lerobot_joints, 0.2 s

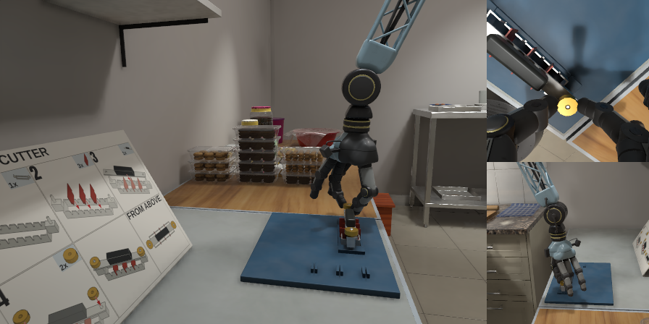R joints 16 41 -6 114 3 22 49, 619 -235 70, 3 -7 -100, 30 -95 7, 22, tips 0 -24 175, 30 96 176, 0 21 177, -30 95 176. Torso joints 478. Camera 1005 537 334, -16 -97 -19, -99 17 -2
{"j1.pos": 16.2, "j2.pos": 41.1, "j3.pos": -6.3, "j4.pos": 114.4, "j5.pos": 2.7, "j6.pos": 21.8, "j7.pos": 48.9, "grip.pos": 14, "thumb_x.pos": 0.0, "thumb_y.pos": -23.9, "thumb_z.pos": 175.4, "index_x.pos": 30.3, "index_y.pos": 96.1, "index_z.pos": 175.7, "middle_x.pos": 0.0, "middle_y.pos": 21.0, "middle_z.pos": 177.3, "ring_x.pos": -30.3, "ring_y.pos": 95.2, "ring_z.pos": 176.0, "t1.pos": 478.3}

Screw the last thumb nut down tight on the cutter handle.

{"j1.pos": 18.3, "j2.pos": 41.0, "j3.pos": -4.1, "j4.pos": 114.6, "j5.pos": -0.1, "j6.pos": 21.2, "j7.pos": 43.1, "grip.pos": 13, "thumb_x.pos": 0.0, "thumb_y.pos": -23.9, "thumb_z.pos": 175.4, "index_x.pos": 30.3, "index_y.pos": 97.8, "index_z.pos": 175.4, "middle_x.pos": 0.0, "middle_y.pos": 21.1, "middle_z.pos": 177.3, "ring_x.pos": -30.3, "ring_y.pos": 94.8, "ring_z.pos": 176.1, "t1.pos": 478.3}
